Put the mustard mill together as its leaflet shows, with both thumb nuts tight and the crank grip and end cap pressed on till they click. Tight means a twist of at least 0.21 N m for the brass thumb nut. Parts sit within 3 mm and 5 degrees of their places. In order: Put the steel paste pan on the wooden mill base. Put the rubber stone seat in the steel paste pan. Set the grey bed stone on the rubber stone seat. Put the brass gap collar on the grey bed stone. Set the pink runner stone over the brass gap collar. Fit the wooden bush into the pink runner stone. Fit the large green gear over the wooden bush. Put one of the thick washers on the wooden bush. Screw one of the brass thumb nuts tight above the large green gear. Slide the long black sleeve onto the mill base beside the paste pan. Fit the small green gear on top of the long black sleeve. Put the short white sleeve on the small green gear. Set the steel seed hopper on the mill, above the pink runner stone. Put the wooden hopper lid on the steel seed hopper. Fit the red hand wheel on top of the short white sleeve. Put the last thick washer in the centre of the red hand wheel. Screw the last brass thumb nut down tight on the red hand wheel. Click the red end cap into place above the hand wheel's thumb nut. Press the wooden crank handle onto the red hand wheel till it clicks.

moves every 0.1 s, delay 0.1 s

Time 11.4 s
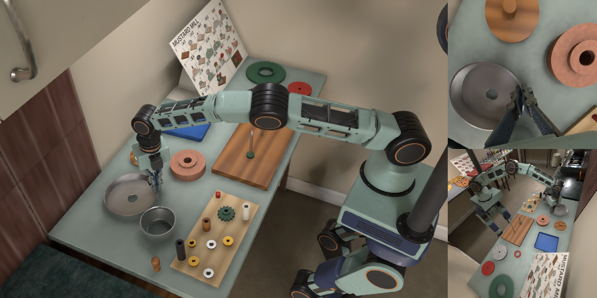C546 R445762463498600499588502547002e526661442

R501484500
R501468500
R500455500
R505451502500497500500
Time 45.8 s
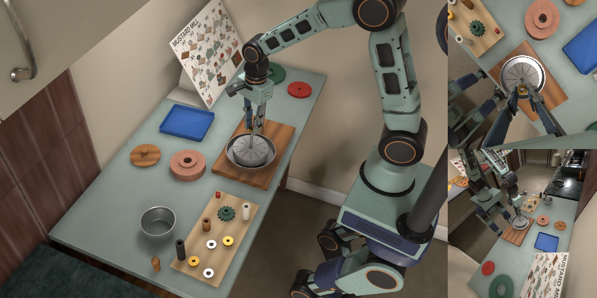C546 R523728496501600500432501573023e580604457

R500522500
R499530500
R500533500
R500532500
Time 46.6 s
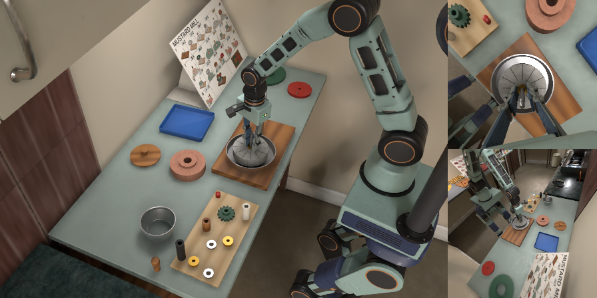C546 R523746496500600500432500573023e570610463

R500503500
hold
R500503500500500500511
hold
hold
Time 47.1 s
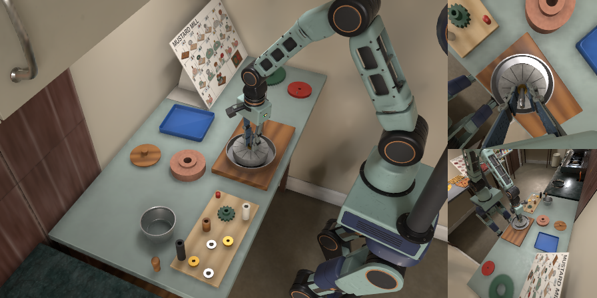C546 R523746496501600500432500573028e570610463

hold
hold
hold
R501495500
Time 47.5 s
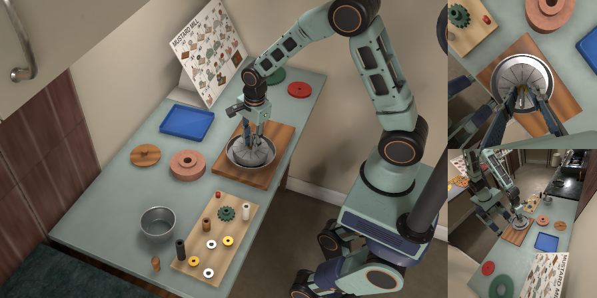C546 R523746496500600500432500573033e570610463

R501484500
R500467500
R500456499
R497457499
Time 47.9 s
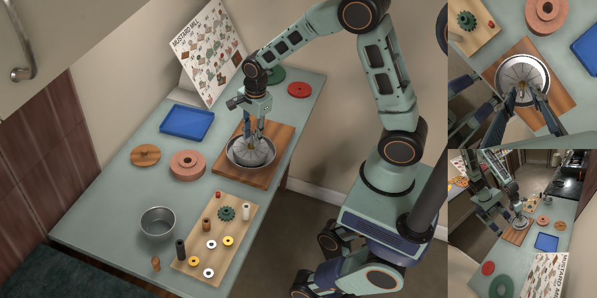C546 R523734496500600500432500573034e577605459

R492464497500500500540
R480478493500500500540e498499492
R466490489500500500540
R455501487500500499535
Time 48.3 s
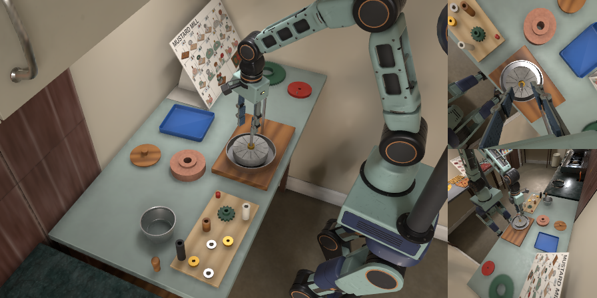C546 R514723493500600500432500573059e577604455

R451509487
R450515489
R450518492
R451521494
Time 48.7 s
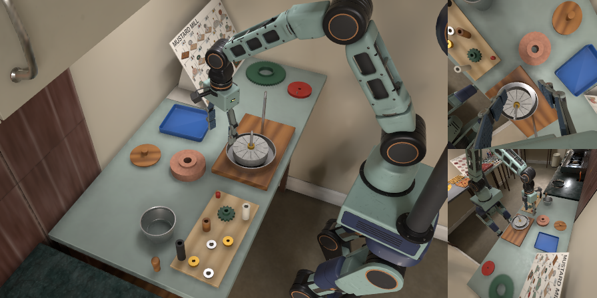C546 R493728488502600500432501573081e561614457

R452524496500500502500
R456527498
R461529500
R473526500
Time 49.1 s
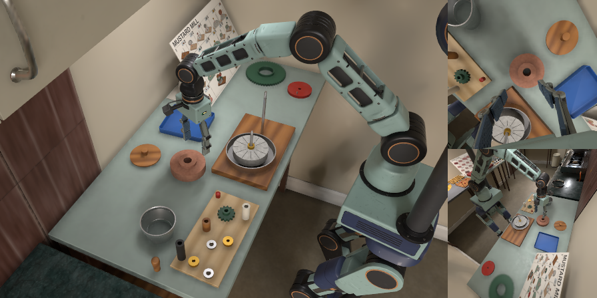C546 R474740487501600500432501573081e546629459

R486519500
R495510501
R498504501
hold
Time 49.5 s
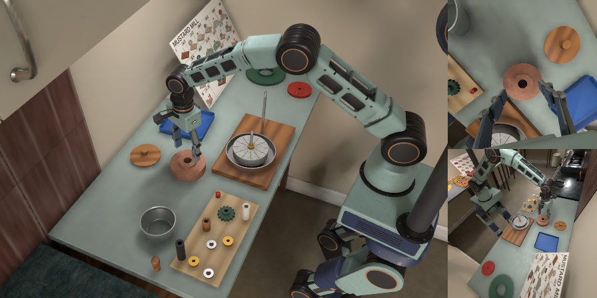C546 R470745487500600500432500573081e542634460

hold
hold
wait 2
R500505501
R500510501
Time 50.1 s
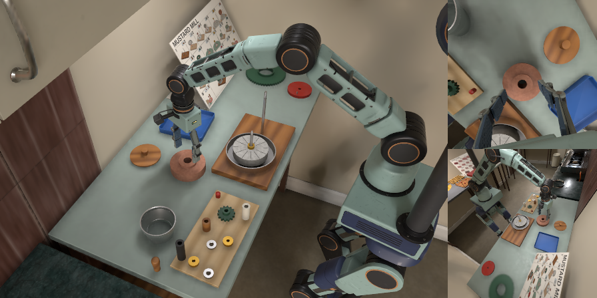C546 R470745487500600500432500573081e542634460

R500516500
R500519500
R500517500
R500512500e495506499
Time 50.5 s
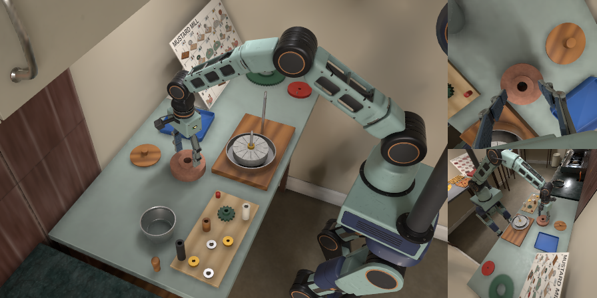C546 R470753487500600500432500573081e540637461

R500506500e497503498
R500502500e499501499
R500501500e500501500
Re500500500
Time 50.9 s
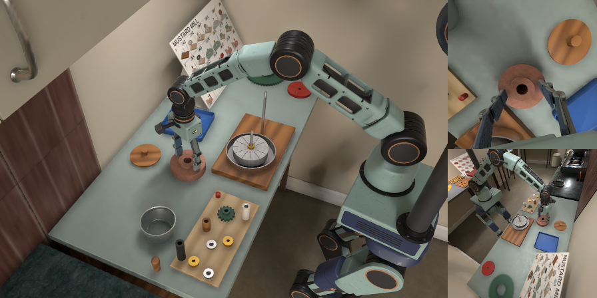C546 R470755487500600500432500573081e539638461

R500500500500500500460
R500500500499500500460
R500500500499500500460
R500500500500500500460
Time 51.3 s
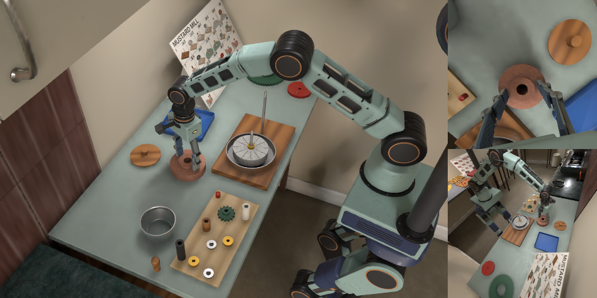C546 R470755487500600500432500573068e539638461

R500500500500500500490
R500500500500500500490
R500500500500500500490
hold
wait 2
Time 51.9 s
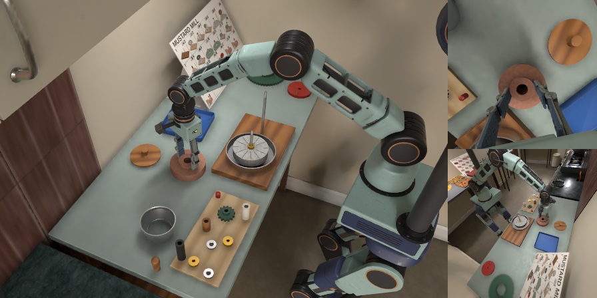C546 R470755487500600500432500573060e539638461

hold
R500493500
R500485500
R503470500
R508459501
R518453501
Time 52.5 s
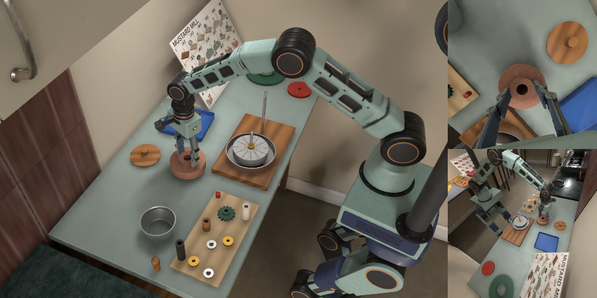C546 R471748487500600500432500573060e543632460

R528456501
R535462500
R538466500
R540468500
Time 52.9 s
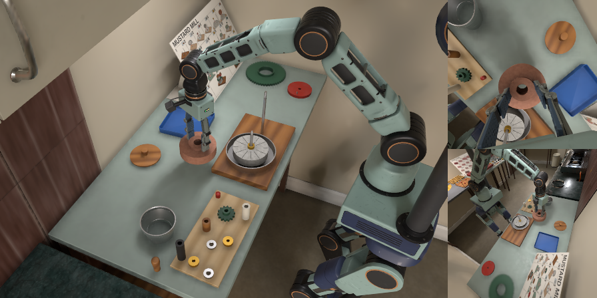C546 R483731488499600500432500573060e557617458

R541470500
R540473501
R537476501
R528481500
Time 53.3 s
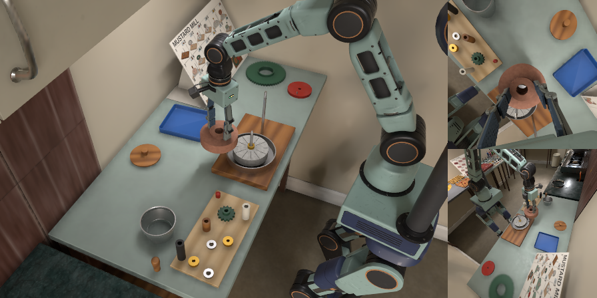C546 R500719488499600500432500573060e573606455

R517487500
R508493500
R504496501
hold
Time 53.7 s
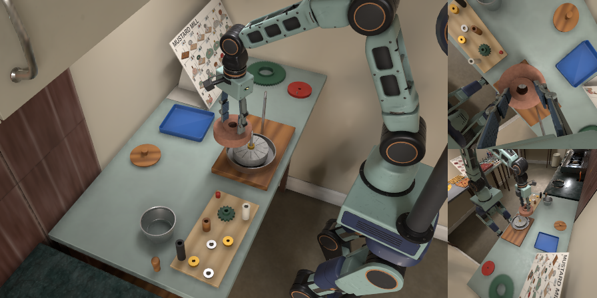C546 R507715488500600499432501573060e577604454

hold
hold
R500497499
hold
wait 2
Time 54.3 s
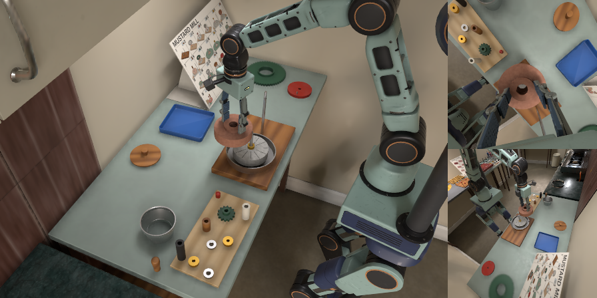C546 R507715488500600499432501573060e577604454

R508498504
R516499508
R525496513
R530494514
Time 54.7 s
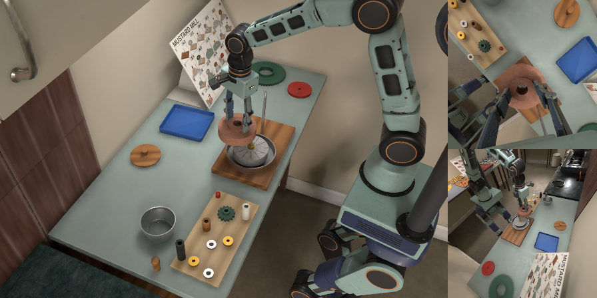C546 R513715491500600499432500573060e581603454

R529497513
R522503511
R512508506
R504510502
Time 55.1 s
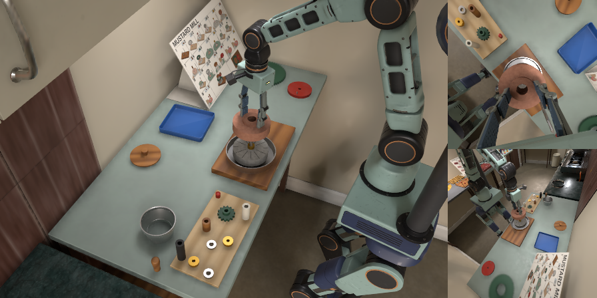C546 R523717496500600499432500573060e585601455

R501512500
R500514500
R500523500e486506503
R500529499
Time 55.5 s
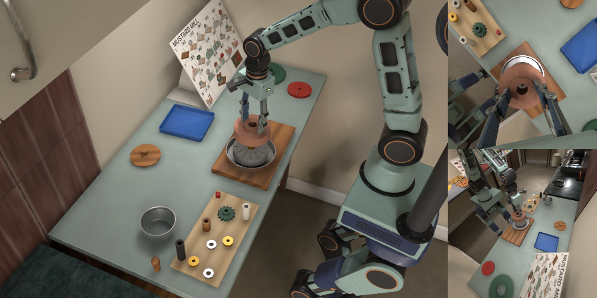C546 R523724496500600499432500573060e583602456

R500526499
R501517500
R501511500
R501508499
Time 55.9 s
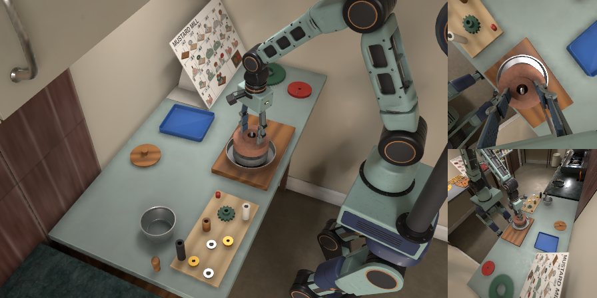C546 R523736496500600499432501573060e575606459

R500503500
R500500499
hold
R500497500
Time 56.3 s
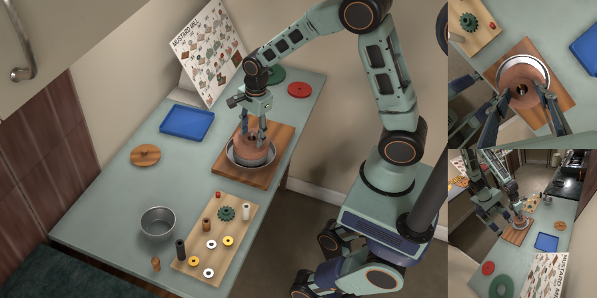C546 R523737496500600499432501573060e574607459

hold
hold
hold
R500498500
hold
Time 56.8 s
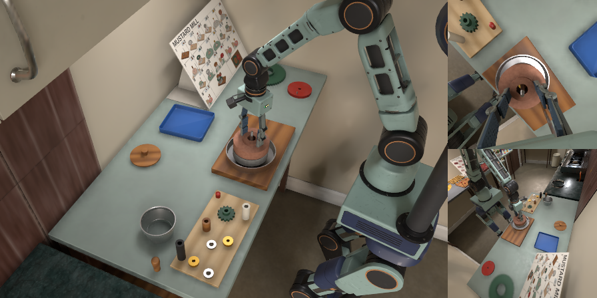C546 R523737496500600499432501573060e574607459

R500500500
R500503500500500500510
hold
hold
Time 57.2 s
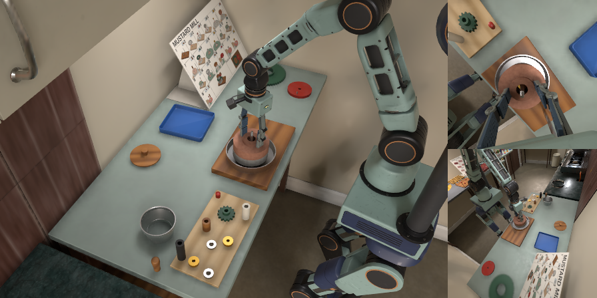C546 R523738496500600499432500573070e574607460

hold
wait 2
R500492499
R497483497500500500472
R488478490
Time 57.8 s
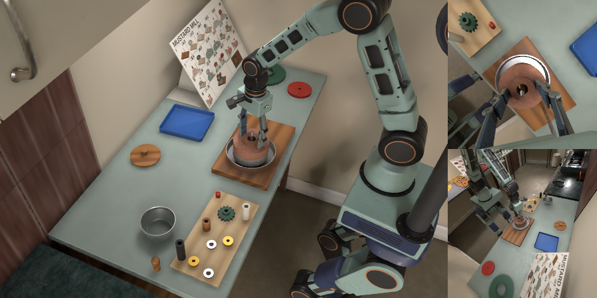C546 R522736496500600499432500573070e576606458

R478479480
R471483468
R469490459
R470497454
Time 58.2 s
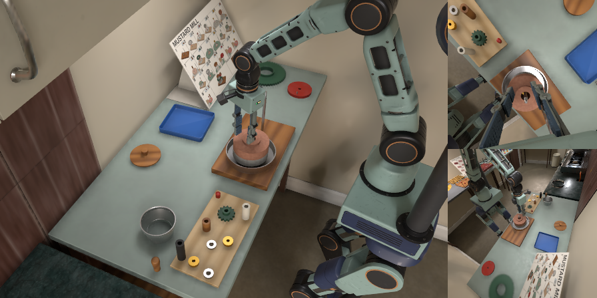C546 R513728485500600500432500573042e575605453

R473501451
R477503449
R480505449
R481508448
